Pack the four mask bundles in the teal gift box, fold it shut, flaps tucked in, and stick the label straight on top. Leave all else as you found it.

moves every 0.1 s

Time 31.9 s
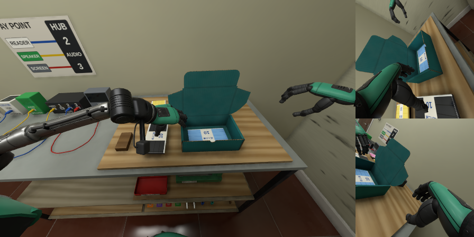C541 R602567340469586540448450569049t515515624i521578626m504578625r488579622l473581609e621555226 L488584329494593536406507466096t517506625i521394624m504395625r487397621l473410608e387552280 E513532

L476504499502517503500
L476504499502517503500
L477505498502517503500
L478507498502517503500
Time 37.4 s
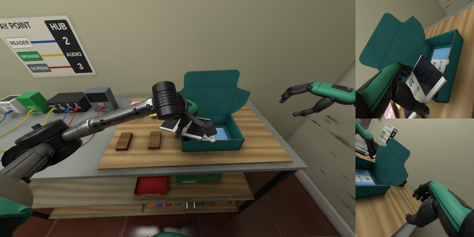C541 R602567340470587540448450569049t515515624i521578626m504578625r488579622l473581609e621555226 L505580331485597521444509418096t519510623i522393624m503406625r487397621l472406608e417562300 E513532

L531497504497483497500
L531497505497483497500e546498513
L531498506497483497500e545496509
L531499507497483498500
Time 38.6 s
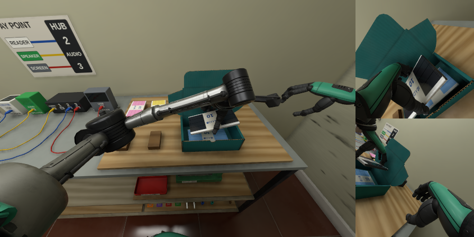C541 R602567340470587540448450569049t515515624i521578626m504578625r488579622l473581609e622555226 L530580336486599506489504401096t519510623i522393624m503406625r487397621l472406608e452559306 E513532

L501528510
L500535509499500499500
L500536505
L500532501
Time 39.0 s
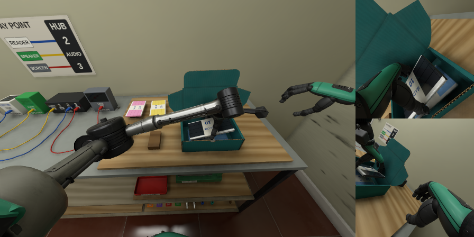C541 R602567340470587540448450569049t515515624i521578626m504578625r488579622l473581609e621555225 L530594339487599504489503401096t519510623i522393624m503406625r487397621l472406608e450565304 E513532

L500527500
L500522500e498506497
L500517500e498503498
L500509500i498502500
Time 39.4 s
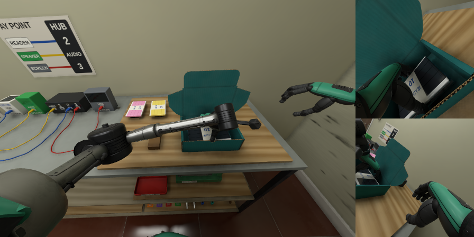C541 R602567340470587540448450569049t515515624i521578626m504578625r488579622l473581609e621555226 L530605339487599505489503401095t519510623i522394624m503405625r487397621l472406608e449568303 E513532

Li499501500
hold
Li500497499
Lt499506498i501494497m500492500
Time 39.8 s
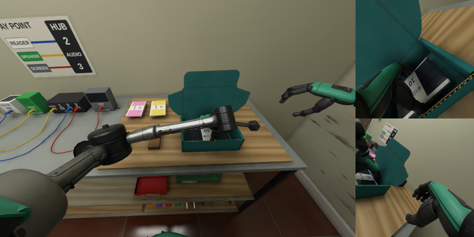C541 R602568340470587540448450569049t515515624i521578626m504578625r488579622l473581609e621555226 L530605339487599505489503401095t519510623i521395625m503405625r487397621l472406608e449569303 E513532

Lt498507498m500487499
Lt498503499i500496499m500485498
Lt499502499i500499499m500492499
Lt500499500i500501500m501497500
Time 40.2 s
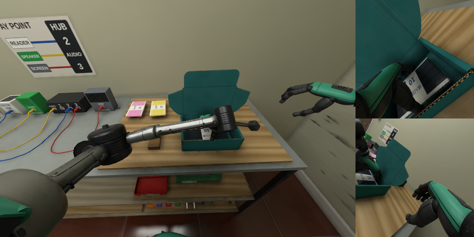C541 R602567340470587540448450569049t515515624i521578626m504578625r488579622l473581609e621555226 L530605339487599505489503401096t517514622i521393623m503391624r487397621l472406608e449569303 E513532

Lm501503502
Lt499497501i500504501m501507502
Lt499499501i500503501m500506501
Lt500499501i500503501m500501500
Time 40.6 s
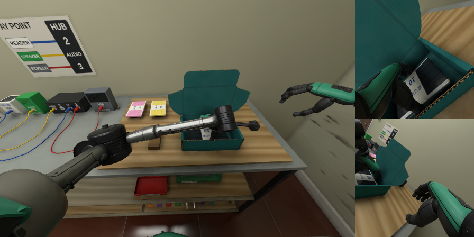C541 R602568340470587540448450569049t515515624i521578626m504578625r488579622l473581609e621555226 L530605339487599505489503401096t516513623i521397624m504397626r487397621l472406608e449569303 E513532

Li500502501m500498499
hold
Li500499500
hold
L500498499i500498499
L500487499t500499500i500497499
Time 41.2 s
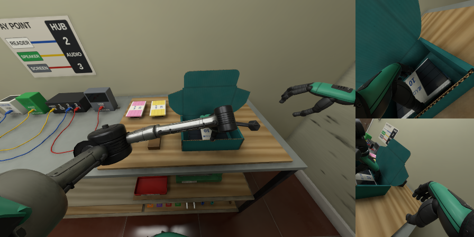C541 R602568340470587540448450569049t515515624i521578626m504578625r488579622l473581609e621555226 L530605339487599505489503401096t517513623i521397625m504395625r487397621l472406608e449569303 E513532

L500474500i500498499
L500468500i500500501
L497469498500501501500
L484471494502507502500i500499500
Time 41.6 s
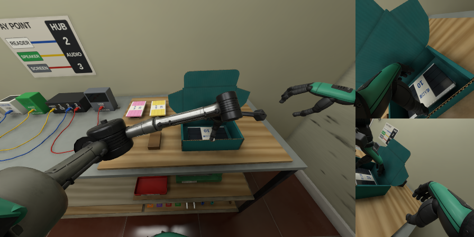C541 R602568340470587540448450569049t515515624i521578626m504578625r488579622l473581609e621555226 L530593339487599505488503401096t517512623i521395624m504395625r487397621l472406608e450565304 E513532

L469475488503513503500i500499500
L459482486504516503500e451493501
L455489486503517504500e444493496
L453493488503517504500
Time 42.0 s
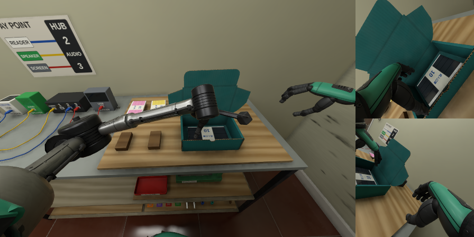C541 R602567340469587540448450569049t515515624i521578626m504578625r488579622l473581609e622555226 L514585334484598514467508406096t517511623i521396625m504395625r487397621l472406608e431562304 E513532

L453496490503517504500
L453499494503517504500
L453501498503517504500
L453503502503517504500
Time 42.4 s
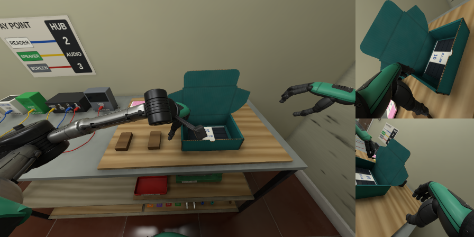C541 R602567340469586540448450569049t515515624i521578626m504578625r488579622l473581609e621555226 L494584332484596523444510418096t517511623i521396625m504395625r487397621l472406608e404558294 E513532

L453503506503517504500
L455503512503517504500
L457504516503517503500
L459505521503517503500
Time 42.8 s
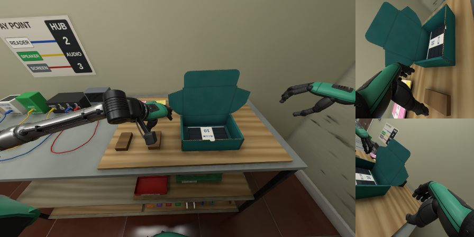C541 R602567340469586540448450569049t515515624i521578626m504578625r488579622l473581609e622555226 L475585337486594532424510436096t517511623i521396625m504395625r487397621l472406608e384548276 E513532

L460506524503517503500
L463505528503517503500
L465504530504517503500
L466503533504517504500
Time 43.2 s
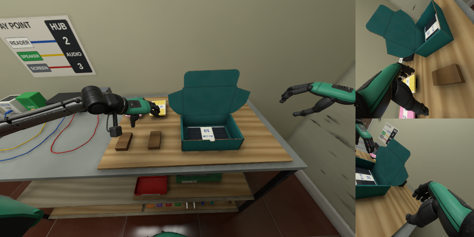C541 R602567340470586540448450569049t515515624i521578626m504578625r488579622l473581609e621555226 L459587349491591539410509458096t517511623i521396625m504395625r487397621l472406608e377541266 E513532

L467503534504517504500
L470503535504517503500
L471503536503517504500
L472503537503518504500
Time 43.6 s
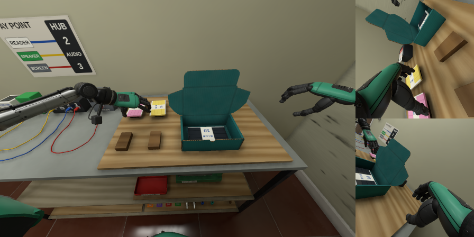C541 R602567340470587540448450569049t515515624i521578626m504578625r488579622l473581609e622555226 L445589364497589545402506482096t517511623i521396625m504395625r487397621l472406608e379543269 E513532

L473502538504518504500e515511524
L474503539504517504500
L476503537504516504500
L486503523503510502500
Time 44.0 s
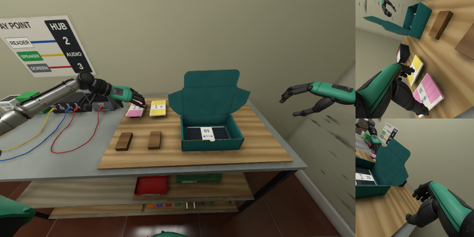C541 R602567340470587540448450569049t515515624i521578626m504578625r488579622l473581609e622555226 L435590380505587550400501508096t517511623i521396625m504395625r487397621l472406608e387549281 E513532

L495501508
hold
L499499499
L499501500t498500500i500499500r500497500l500491495
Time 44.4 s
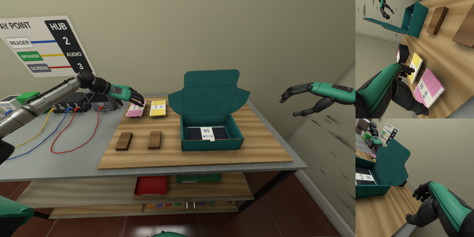C541 R602567340470587540448450569049t515515624i521578626m504578625r488579622l473581609e621555226 L433590382506586551401501511096t517511623i521396625m504395625r487397621l472406608e389550283 E513532

L500510505t498505498i500494497m500494498r500492498l501490495
L501517509499500501500i500495497
L502520511i500496498l500493496
L502518510500499501500
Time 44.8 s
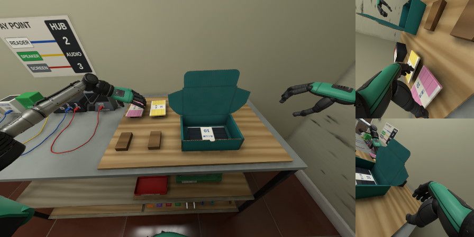C541 R602567340470587540448450569049t515515624i521578626m504578625r488579622l473581609e621555225 L434596386505586550401500511096t515516621i521391622m504390623r487389619l473395602e392552286 E513532

L501515508
L500513507l499498499
L501512507
L501511507
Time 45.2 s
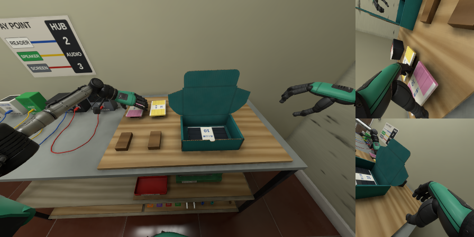C541 R602567340470587540448450569049t515515624i521578626m504578625r488579622l473581609e622555226 L434603389505586550400500510096t515517621i521390622m504389623r487389619l472392600e396555289 E513532

L500507504
hold
hold
hold
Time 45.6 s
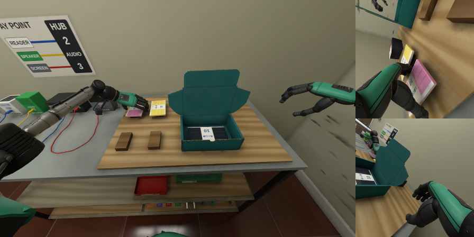C541 R602567340470587540448450569049t515515624i521578626m504578625r488579622l473581609e621555226 L434605390504586550400499510096t515517621i521390622m504389623r487389619l472392600e397556290 E513532

hold
hold
Lt503485504i500506503m500515502r500510502l500508505
Ll499508505
Lt502487502m500515501l500508505
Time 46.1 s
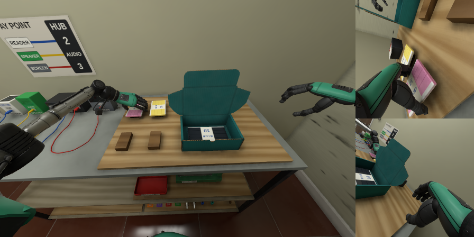C541 R602567340470587540448450569049t515515624i521578626m504578625r488579622l473581609e621555226 L434605390504586550400499510093t517506624i521394624m504401625r487397621l471398603e397556290 E513532

Lt501493500m500511500l501508504
Lt501496500i500504501m500510500
Lt501494501i500506502m500513500
Lt500493501i500506502m500514499
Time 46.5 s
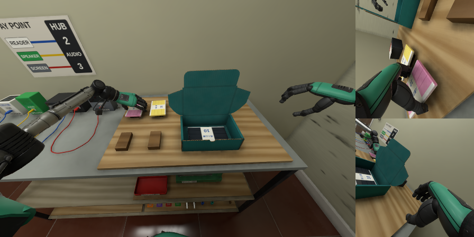C541 R602567340470587540448450569049t515515624i521578626m504578625r488579622l473581609e621555225 L434605390504586550400499510088t519506623i521398625m504408625r487399621l472405607e397556290 E513532

Li500503501m500514498
Li500501500m501514498
Li500498500m501514498
hold
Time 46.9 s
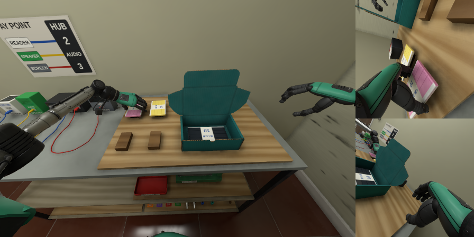C541 R602567340470587540448450569049t515515624i521578626m504578625r488579622l473581609e621555226 L434605390504586550400499510088t519507623i521398625m504410625r487399621l472406607e397556290 E513532

hold
L505484487499493498500i500498500m500503500
L510470473498486497500m500504500
L514467462498484497500m500507499
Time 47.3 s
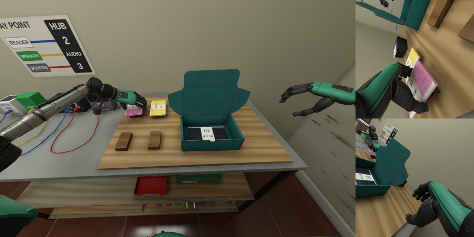C541 R602567340470587540448450569049t515515624i521578626m504578625r488579622l473581609e621555225 L436598385501587549400501499089t519506624i521396625m504408626r487399621l472406607e390553283 E513532

L519474458498484496500i500501501m501511499
L523480457497484495500m501514499
L526484457496483495500
L529486458496483495500
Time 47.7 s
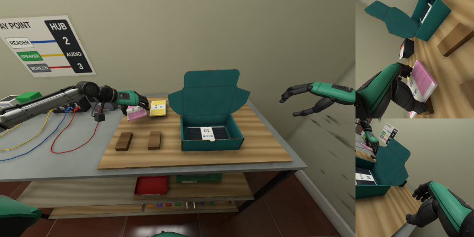C541 R602567340469587540448450569049t515515624i521578626m504578625r488579622l473581609e621555225 L446588364493589545404507471088t520506624i521397625m504409626r487399621l472406607e380544270 E513532

L531486459497483495500
L533488461497483495500
L535490464496483495500
L538492467495483496500
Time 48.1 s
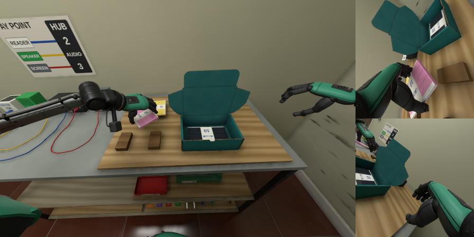C541 R602567340470587540448450569049t515515624i521578626m504578625r488579622l473581609e621555226 L461584348488592538415511448088t520506624i521397625m504409626r487399621l472406607e378541267 E513532

L540493470496483496500e512511522
L542493473496482496500e518516531
L543493475496482496500e528520539
L545495479496483496500
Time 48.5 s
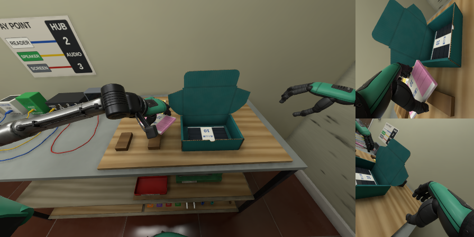C541 R602567340470587540448450569049t515515624i521578626m504578625r488579622l473581609e622555226 L479581336485594529432511428088t520506624i521397625m504409626r487399621l472406607e386548279 E513532

L547496483497483496500
L548498487496483496500
L549498491496483497500
L549498496496483497500e566509534
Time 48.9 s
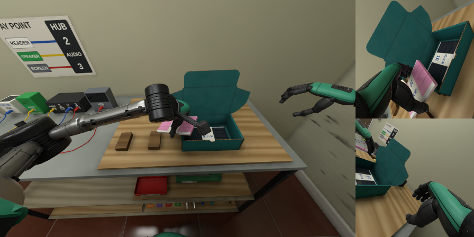C541 R602568340470587540448450569049t515515624i521578626m504578625r488579622l473581609e621555226 L497580331484596521451511414088t520506624i521397625m504409626r487399621l472406607e409557298 E513532

L550498499496483497500e566504527
L550498503496483497500e565502519
L549499507496483496500e563501512
L548501513496483496500e559498506
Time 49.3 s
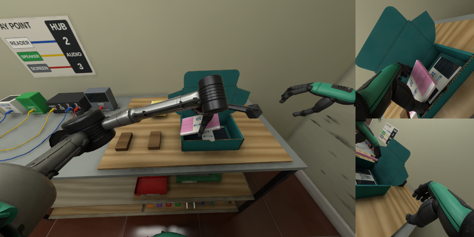C541 R602567340470587540448450569049t515515624i521578626m504578625r488579622l473581609e621555226 L521580333485598509478506403088t520506624i521397625m504409626r487399621l472406607e437558307 E513532

L544502515497485497500e552492503
L527501510499491498500e531491501
L509500503500497499500
hold
